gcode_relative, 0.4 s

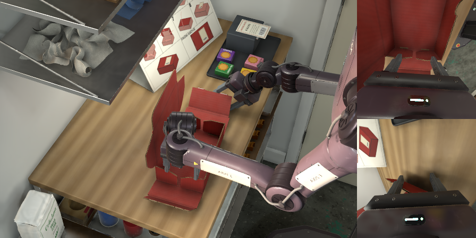R 458 -259 860, 64 1 -77, -77 -1 -64, 70. L 487 94 901, -1 0 -100, -100 -1 1, 78. Base. Camera 206 915 2135, 22 -62 -76, -94 -33 0

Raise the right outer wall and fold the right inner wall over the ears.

T1 G91 G1 X7.8 Y37.7 Z3.4 A0.1 B0.0 C0.4 S69.8
T2 G91 G1 X0.0 Y0.0 Z0.0 A0.0 B0.0 C0.0 S77.7
